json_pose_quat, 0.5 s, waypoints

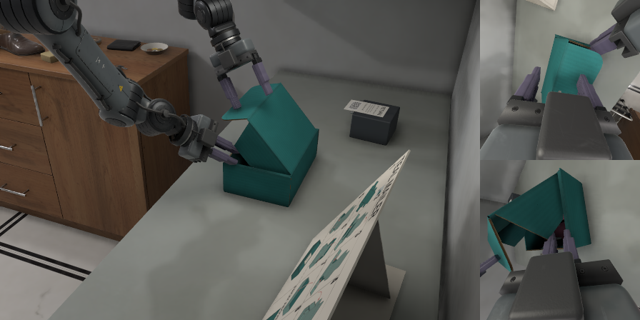R 285 -68 105, 69 41 -59, -14 -73 -67, 17. L 317 2 224, 48 -28 -83, -86 6 -51, 75. Base. Camera 478 -994 670, -16 84 -52, 98 19 0
{"right": {"position": [0.285, -0.068, 0.105], "rotation": [0.308, -0.871, 0.197, -0.329], "gripper": 0.017}, "left": {"position": [0.317, 0.002, 0.224], "rotation": [0.091, -0.630, 0.722, -0.273], "gripper": 0.075}, "base": [0.000, 0.000, 0.000]}

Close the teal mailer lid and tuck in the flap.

{"right": {"position": [0.283, -0.069, 0.110], "rotation": [0.303, -0.875, 0.197, -0.321], "gripper": 0.020}, "left": {"position": [0.314, 0.003, 0.241], "rotation": [0.091, -0.630, 0.722, -0.271]}}
